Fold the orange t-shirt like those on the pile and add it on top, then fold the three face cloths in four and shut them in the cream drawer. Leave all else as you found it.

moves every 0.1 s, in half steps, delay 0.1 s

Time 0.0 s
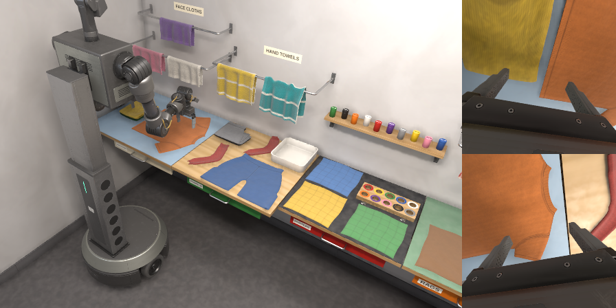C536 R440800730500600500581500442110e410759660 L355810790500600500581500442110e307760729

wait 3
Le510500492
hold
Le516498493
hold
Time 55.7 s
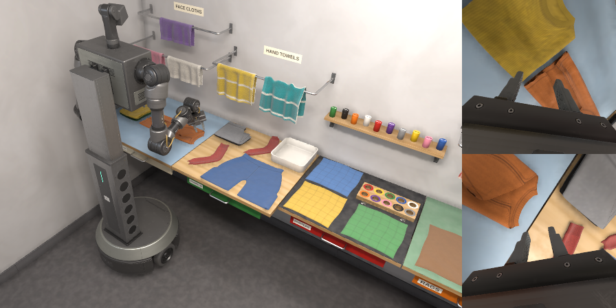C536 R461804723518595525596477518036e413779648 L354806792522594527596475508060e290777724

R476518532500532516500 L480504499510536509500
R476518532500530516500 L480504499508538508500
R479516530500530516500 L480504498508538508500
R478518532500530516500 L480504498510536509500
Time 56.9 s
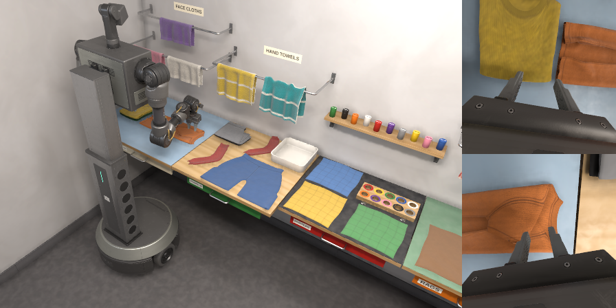C536 R447815742498598519588511455036e412779666 L342809790527593526575496434060e309776707

Le504500499
hold
hold
hold
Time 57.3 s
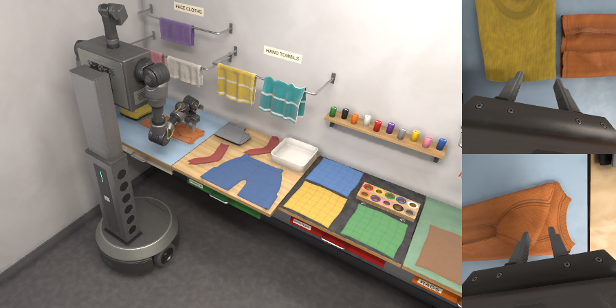C536 R445817745495598520583515446036e410779668 L340809790528593525567500426060e310776707

R503518503493498503504 L498502500
R509536506484498507500
R512544509482496508500
R512542509482496508500
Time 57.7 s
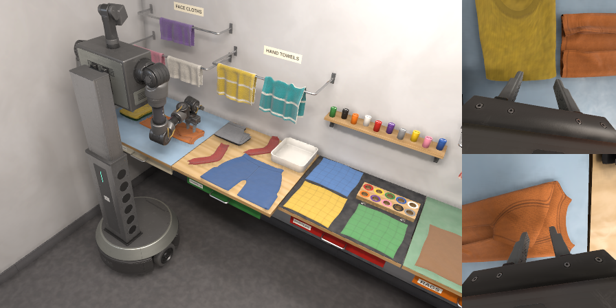C536 R445820746493599515583514446040e412778671 L340809790528593525567500426060e310776707

R507532504
R504520501496500501500
R500514500
R500512500
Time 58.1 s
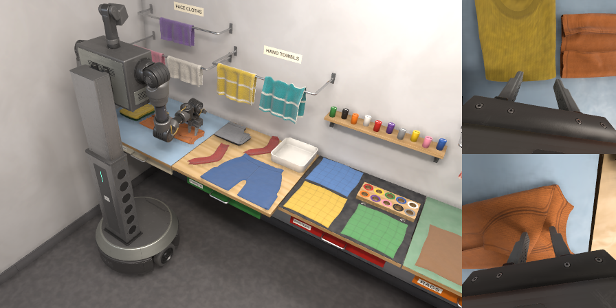C536 R447827747489599507584513447040e415777676 L340809790528593525567500426060e310776707

R500512500
R500512500
hold
hold
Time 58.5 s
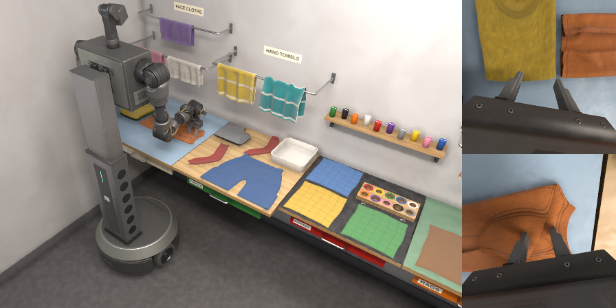C536 R447830747489599507583513446040e414777676 L340809790528593525567500426060e310776707

hold
hold
R498502502502500502500
R495502503503500505494
R493502505503500505500
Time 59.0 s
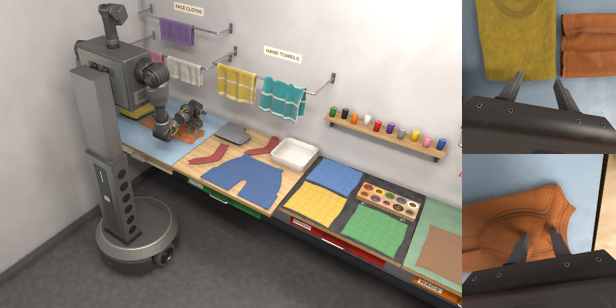C536 R447830747489599507583513446040e414777676 L340809790528593525567500426060e310776707

R491504504503500507500
R495504503503500505500
Re499498504
hold
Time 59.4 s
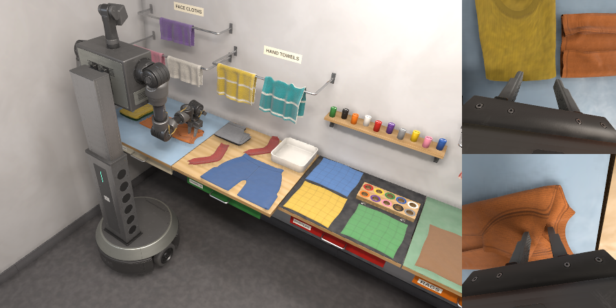C536 R446829748486599509583517447034e412777678 L340809790528593525567500426060e310776707

Re512500503
hold
R498504502502500502494e506498508
R495504503503500507500
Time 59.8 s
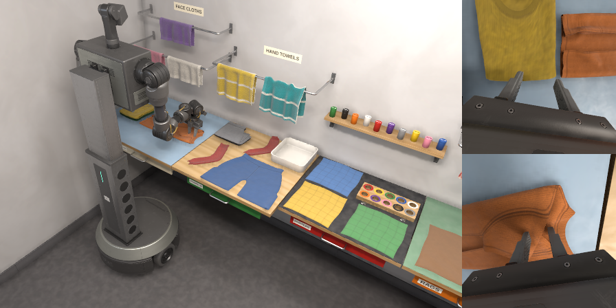C536 R446829748486599509583517447034e414777678 L340809790528593526567500426060e310776707

R493504503505500507500
Re495498511
hold
Re517496514
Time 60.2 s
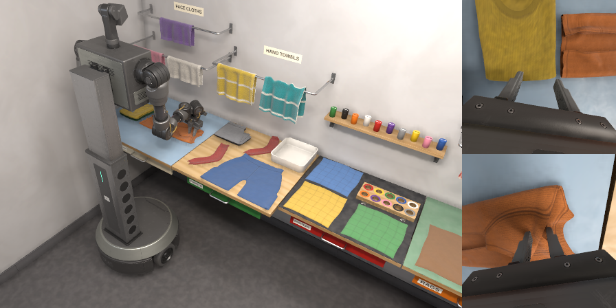C536 R446829748483598512582521447028e413776680 L340809790528593525567500426060e310776707

hold
Re518494519
Re520494519
Re522494521
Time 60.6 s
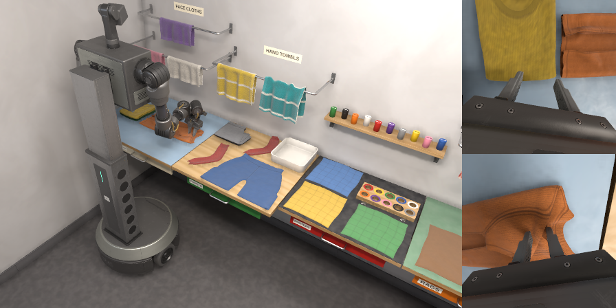C536 R445829748483598512582521447028e417776682 L340809790528593525567500426060e311776707

R498504502501500504494
R495504503504500509500
R493504503506500512490
hold
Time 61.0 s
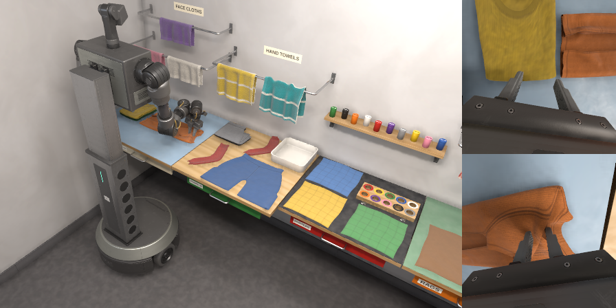C536 R445829748481597513582523447022e419775685 L340809790528593526567500426060e310776707

R496504499502500502491
R498504500500500500491
R498502502500500500495
hold
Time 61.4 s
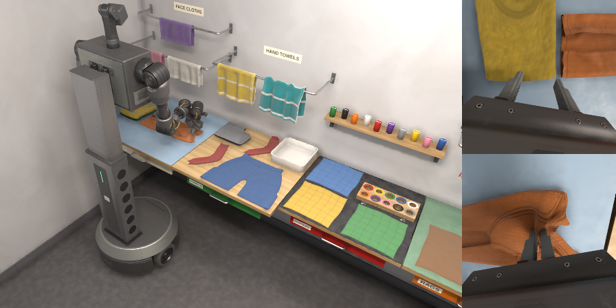C536 R445830749478596514581526448008e417775686 L340809790528593525567500426060e310776707

hold
hold
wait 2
R493478505499502487500
R486460509497502477500e544512451
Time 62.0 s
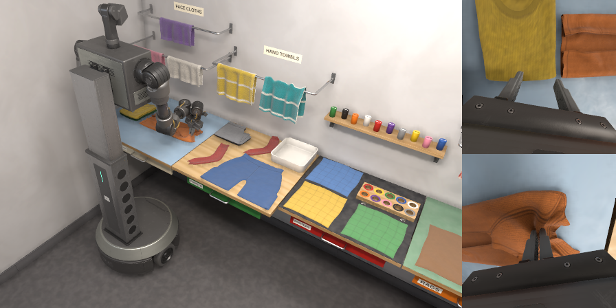C536 R445829749478597514581526447005e417775686 L340809790528593525567500426060e310776707

R487468505498500481500e527510455
Re490508473
Re471506483
Re471506485
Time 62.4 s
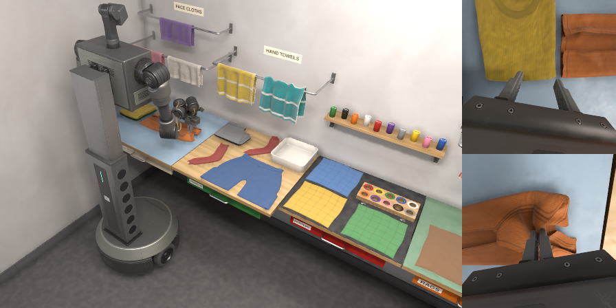C536 R443824750489598513583517447005e422776679 L340809790528593526567500426060e311776707

Re472504488
Re472504488
Re474502490
Re475500492
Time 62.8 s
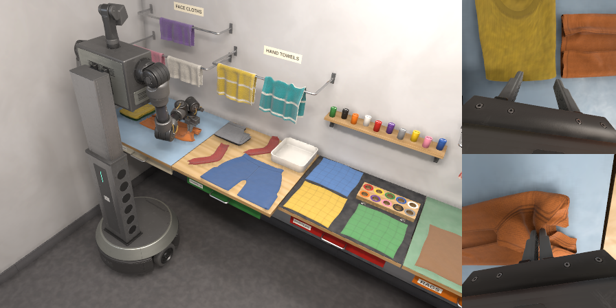C536 R443824750489598513583517447005e416777676 L340809790528593525567500426060e310776707

Re476500497
Re478500499
hold
R495492503501500496500e491500496
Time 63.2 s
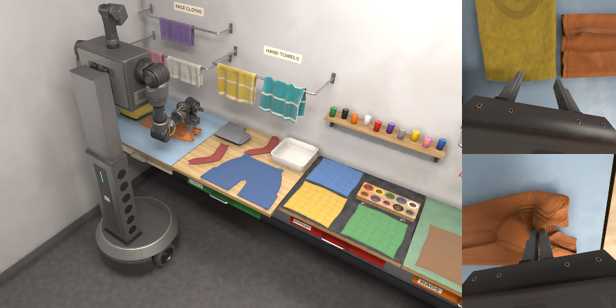C536 R442824750489598514583517447005e412778675 L340809790528593525567500426060e310776707

R485474511499502487500e516502485
R474458517496502481500e543504481
R466452523495500478500
R462456524496500481500
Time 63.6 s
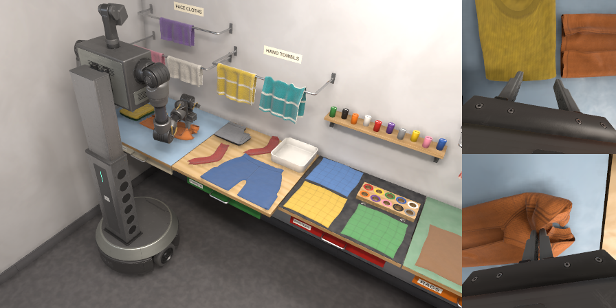C536 R439818752499599512584508446005e415778673 L340809790528593525567500426060e310776707

R459458528498500483500
R455462529499500487500
R451464534501500494500
R447470533502500498500
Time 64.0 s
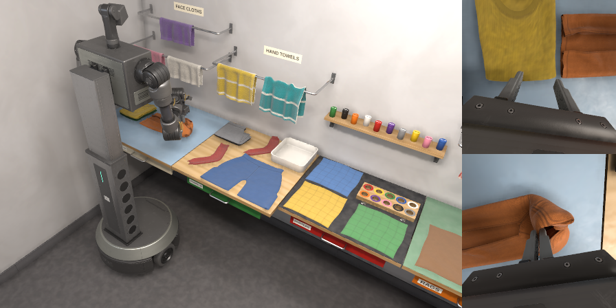C536 R430810758510599511584498446005e426777676 L340809790528593525567500426060e310776707

R447474535502500498500
R447480535502500498500
R444484539
R452490532
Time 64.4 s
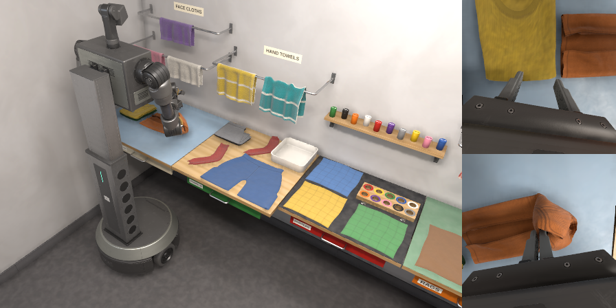C536 R419805765511599513584498446005e426775684 L340809790528593525567500426060e310776707

R471496518
hold
hold
hold
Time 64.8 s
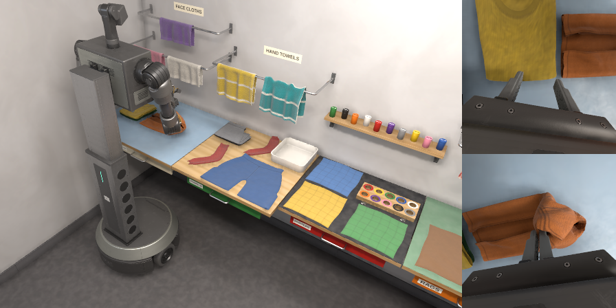C536 R414805768511599513584498446005e424774688 L340809790528593525567500426060e310776707

hold
hold
hold
hold
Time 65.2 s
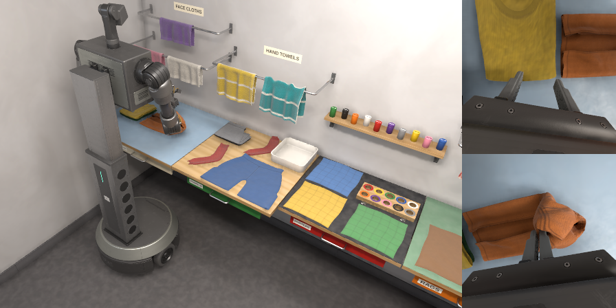C536 R414805768510599513584498446005e423774688 L340809790528593525567500426060e310776707

hold
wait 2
R502500500 L502500500
B500500502
R502498498 L502500500 B500500504
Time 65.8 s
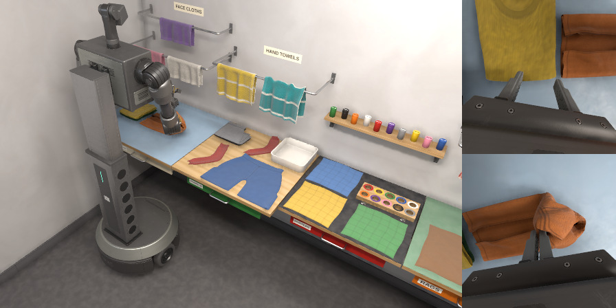C536 R414805768510599513584498446005e423774688 L340809790528593525567500426060e310776707

R503498497500502500500 L502500500500502500500 B500500507
R505500497 L506498501 B500500508
R505500495 L508498502500502500500 B500500510
R508500494500502498500 L510500500500502500500 B500500511
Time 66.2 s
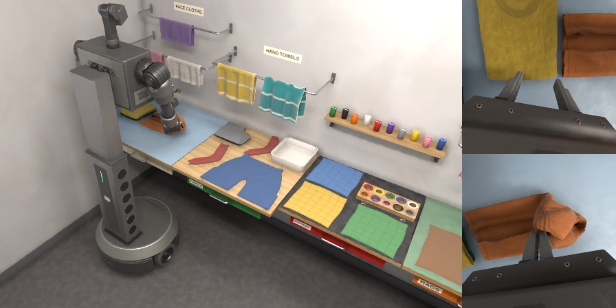C536 R413805769510599513584499446005e424774689 L339809790528593526568500427060e310776706

R510500492500504498500 L514500501500504500500 B500500512
R514500491500506500500 L518500500500504500500 B500500513
R517500489 L520500502500506500500 B500500515
R517500487498506500500 L520500502500506500500 B500500517
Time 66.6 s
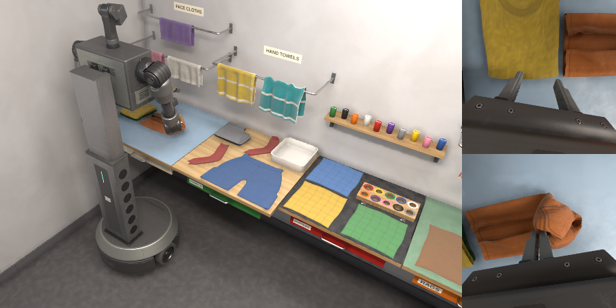C536 R413805769511598514585498447005e425774690 L338809790527593526569500427060e308776706

R515500487498506500500 L522498503500506500500 B500500518
R518500486500506500500 L524498501500506500500 B500500520
R520500484500506500500 L526500502500508500500 B500500521
R524500483500508498500 L528500502500508500500 B500500522
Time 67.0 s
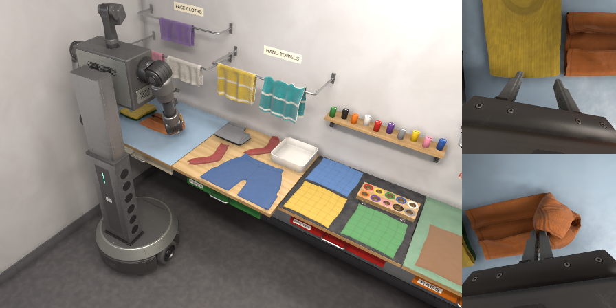C536 R411805770510599513586498448005e426775691 L337809790527593526569500428060e305777706

R526500483500508500500 L532500503500508500500 B500500522
R527500481500508500500 L534498504500508500500 B500500523
R527500480500510500500 L536498504500508500500 B500500524
R527500480500510498500 L534500504500510500500 B500500525
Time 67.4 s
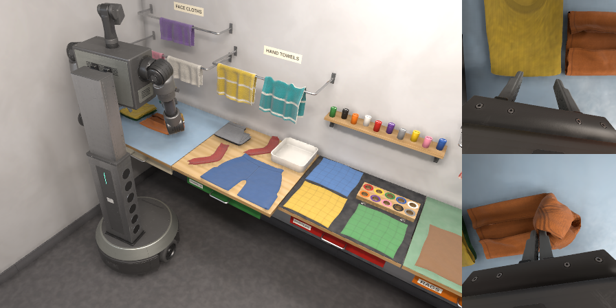C536 R411805770510599514586499449005e428776693 L336809790526593526570501428060e303778706

R527500480500510500500 L536500502500510498500 B500500525
R532500478498510500500 L538500503500510498500 B500500525
R532500478498510500500 L540498505500510500500 B500500526
R532500478500510500500 L540498505500510500500 B500500527
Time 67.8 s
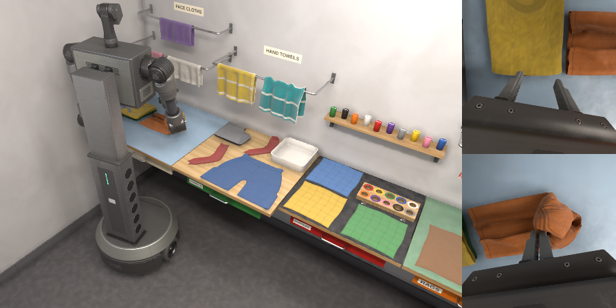C536 R410805770510599514586498449005e430776694 L336809790527593527570500429060e302778705

R530500478500510500500 L538500505498510500500 B500500526
R530500476500510500500 L540500503498510500500 B500500525
R534500477500510498500 L540498505500512500500 B500500526
R534500477500510498500 L540498503500512500500 B500500526
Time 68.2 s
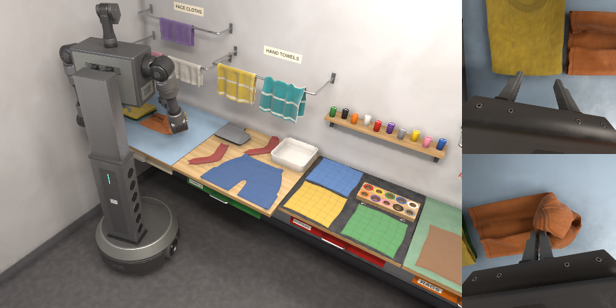C536 R410805771510599514586498449005e432777696 L335809790526593526571500429060e300779706

R532500478500510500500 L540500505500510498500 B500500525
R532500478498510500500 L540500505500510500500 B500500524
R530500478498510500500 L538500505500510500500 B500500523
R530500478500510500500 L536500504500510500500 B500500522
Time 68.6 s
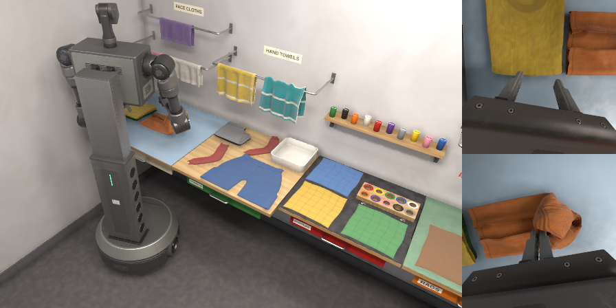C536 R410805771510599514586498450005e435777697 L336809790526593526570500429060e301779706

R529500480500510500500 L538500505500510498500 B500500522
R529500480500510500500 L536498502500510500500 B500500521
R527500480500510500500 L534498504500508500500 B500500520
R525500481500508500500 L530500503500508500500 B500500519
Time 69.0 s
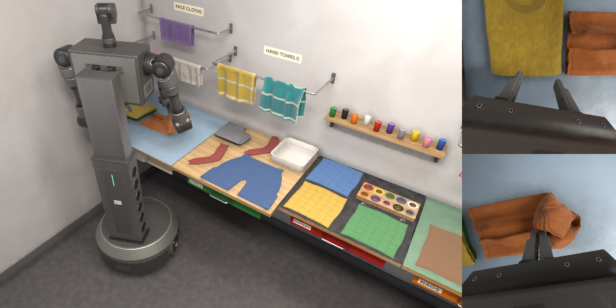C536 R411805770510599513586498449005e438777698 L336809790527593526570500428060e302779706

R524498485500508498500 L530500503500508500500 B500500518
R524500485498508498500 L530500503500508500500 B500500517
R522500484500506500500 L528500504500508500500 B500500515
R520500484500506500500 L528500502500506498500 B500500513
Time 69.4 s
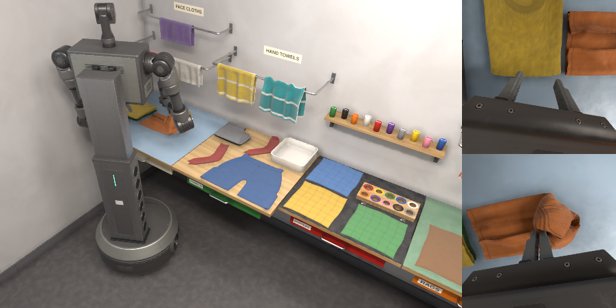C536 R411805770511599513585498448005e440777699 L336809790526593526570500428060e301779706

R520500486500506500500 L524498501500506500500 B500500511
R517500487500506500500 L522498501500506500500 B500500510
R515500489500506500500 L518500502500506500500 B500500509
R512500491 L516500502 B500500507
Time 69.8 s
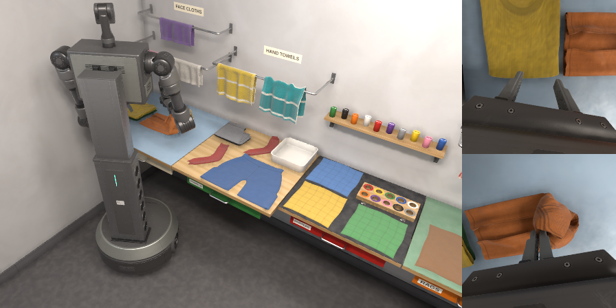C536 R412805769510599513585498448005e441777698 L338809790527593525569500427060e302779706

R510500492500504500500 L512500501500504500500 B500500505
R510500494 L512500501
R507500495 L510500500 B500500502
R505500495498502498500 L508500502500502500500
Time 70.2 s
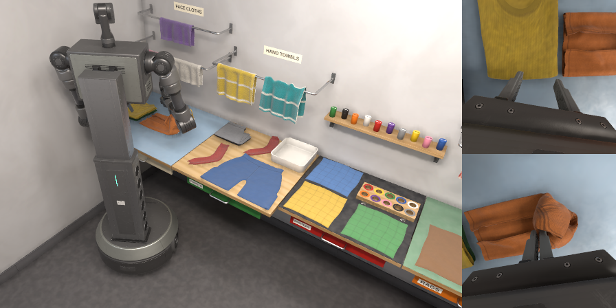C536 R413805769510599514584499446005e443776697 L339809790527593525568500427060e304778706

R505500497 L504500501
hold
hold
R500498498 L502500500
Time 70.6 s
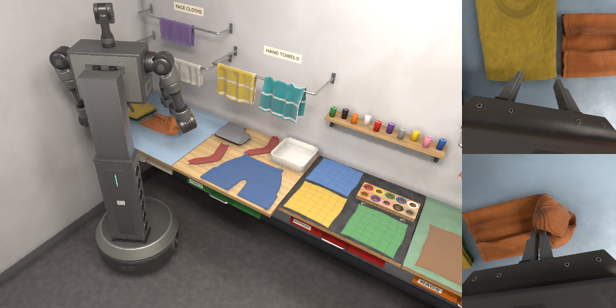C536 R414805768511599513584498446005e443776698 L340809790527593525567500426060e304778706

hold
hold
hold
R476500517502500502500
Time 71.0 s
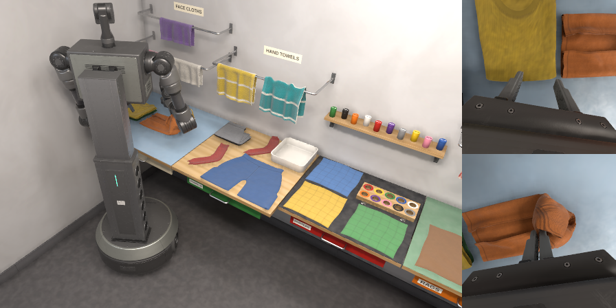C536 R414804768511599513584498446005e444776697 L340809791527593525567500426060e304778706

R450502532503500505500
R437506541
R442510540499500504500
R447516535
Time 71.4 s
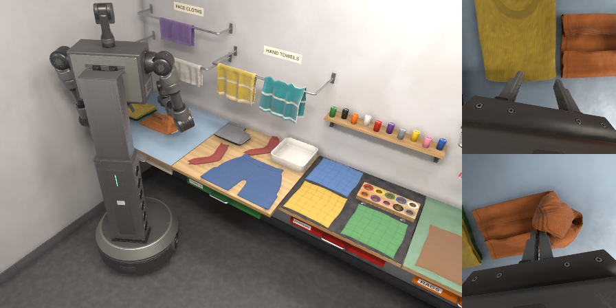C536 R406805773509599514584500446005e439777703 L340809790527593525567500426060e304778707

R450520532499500504500
R452524532499500506500
R454528531496500507500
R457532527496500507500
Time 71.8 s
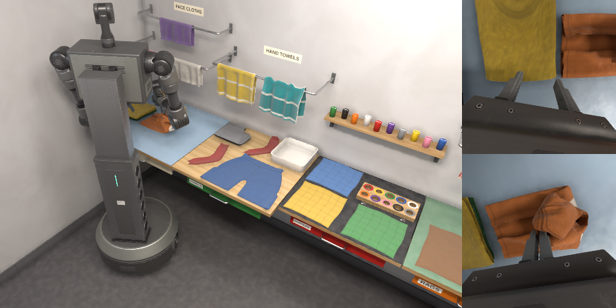C536 R396809780506599513584501446005e430777709 L340809790527593525567500426060e304778706

R459536526497498505500
R464540523494498507500
R469542520492500508500
R473542519491500510500
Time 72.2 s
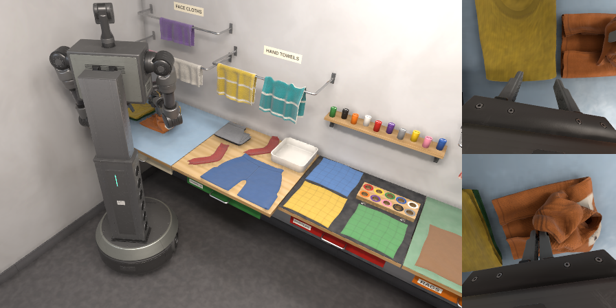C536 R387817785502600509584503446005e420777712 L340809791527593525567500426060e304778706

R478540516491500510500
R486526509494500507500
hold
hold
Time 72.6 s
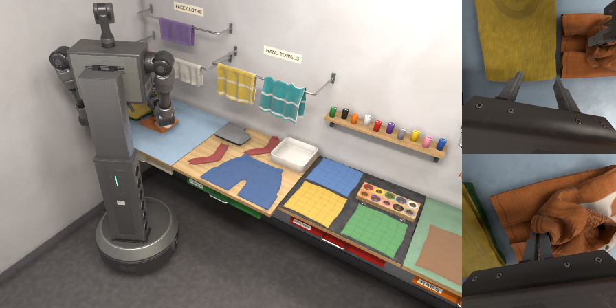C536 R383824788496600503584505446005e411777714 L340809791527593525567500426060e304778706

hold
hold
hold
hold
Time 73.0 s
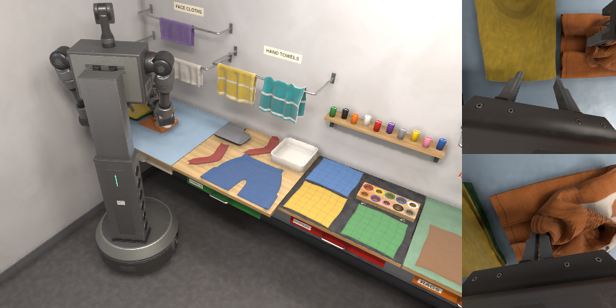C536 R383824788495600503584505446005e411777714 L340809790527593525567500426060e304778706

hold
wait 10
R498502502
R493500505500500500511
R490498508
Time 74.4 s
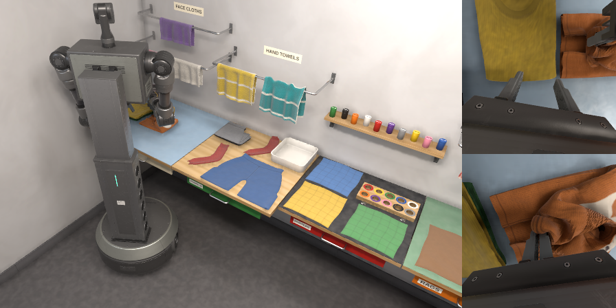C536 R383824788496600503584505446005e411777714 L340809791527593525567500426060e304778706

R488498509500500500521
R488498509
R488496509
R485492511
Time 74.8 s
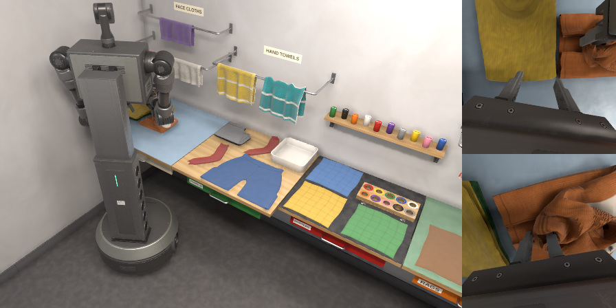C536 R380824790496600503584505446026e409776716 L340809791527593525567500426060e304778706

R478488516
R475486519
R476484517500498500500
R488474506503492495500
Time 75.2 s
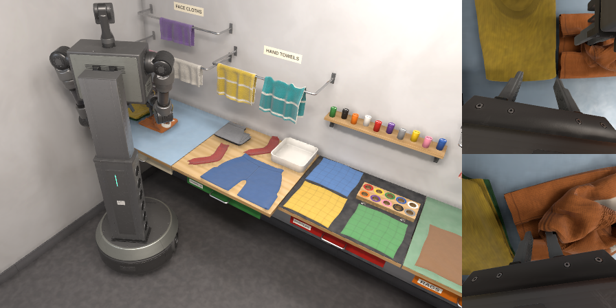C536 R376822793496600503584505446026e407775720 L340809791527593525567500426060e304778706

R501462494507488489500
R509456486509484486500
R512458482509484488534
R523460472508486492500
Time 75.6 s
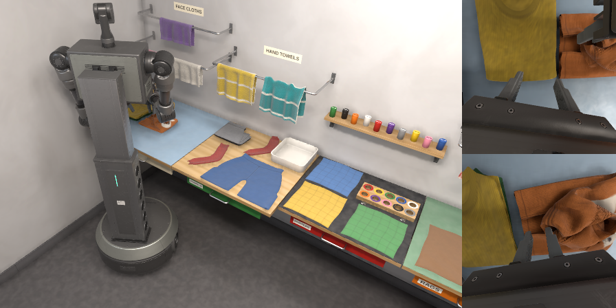C536 R375815792502600507588502452026e412775722 L340809791527593525567500426060e304778706

R535462463507488495500
R541464456505490497500
R541466456505490497500
R527478473
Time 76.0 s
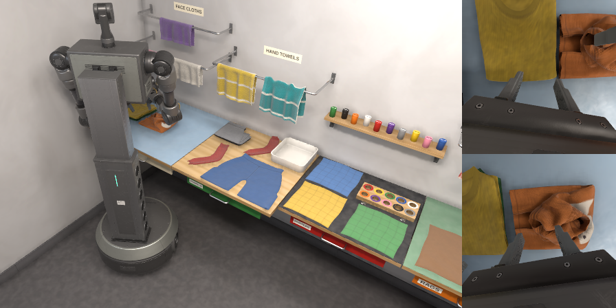C536 R382807786505599513592500461060e421776718 L340809791527593525567500426060e304778706

hold
hold
hold
hold
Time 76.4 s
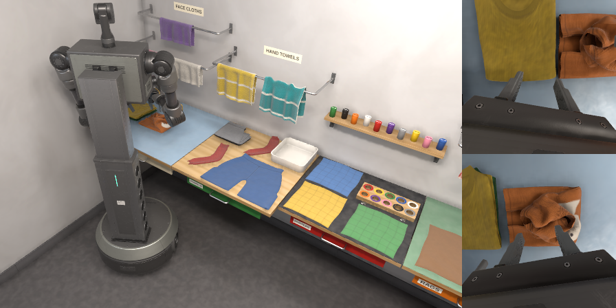C536 R385805782505599514593500463060e425777715 L340809791527593525567500426060e304778706

R500500498 B500500496
B500500484
B500500467
R502500500 L502500500 B500500450
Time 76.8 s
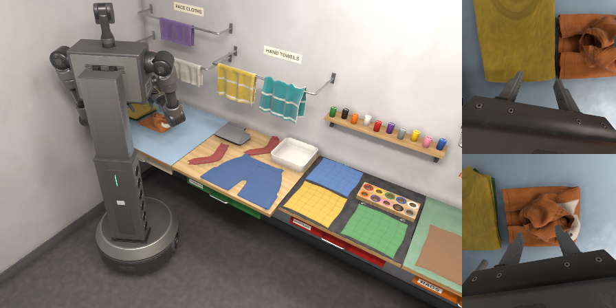C536 R386805782506599514592500462060e426777714 L342809791528593524566500425060e304778707

R504500499 B500500438
L504500499 B500500431
B500500429
B500500433
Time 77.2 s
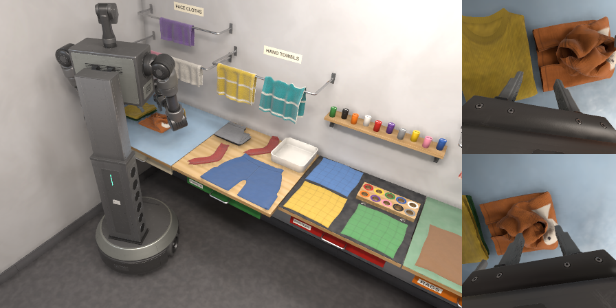C536 R403805775508599513585500447060e430777702 L360809791531593519553500415060e310778715

B500500440
B500500454
B500500471
R498500502 L498500502 B500500488
